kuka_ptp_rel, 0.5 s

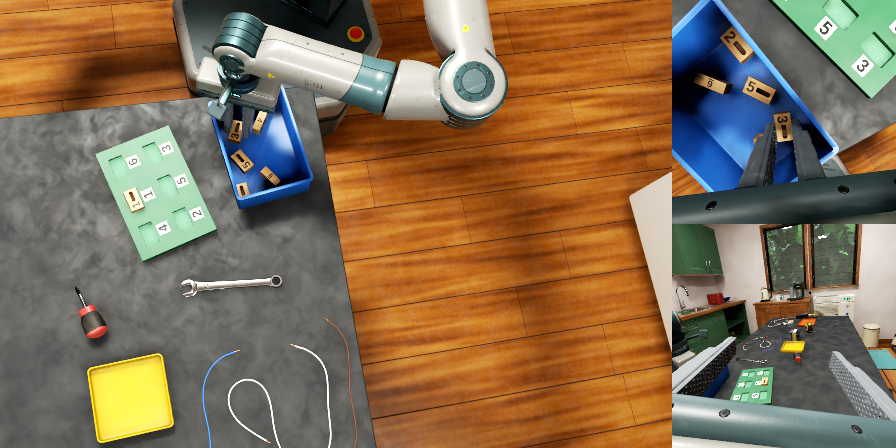R joints 26 25 2 117 -98 65 -14, 647 -167 1085, 56 83 -7, 79 -56 -24, 128. L joints 77 45 -90 121 72 -88 -86, 529 210 845, 10 3 -99, 31 -95 0, 20. Torso joints 682. Camera 951 488 2084, -28 -3 -96, -51 85 12

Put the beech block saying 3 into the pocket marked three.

L: PTP_REL {A1 3.26, A2 0.12, A3 2.02, A4 1.05, A5 4.25, A6 -2.69, A7 0.25}
L: GRIP(13.1)
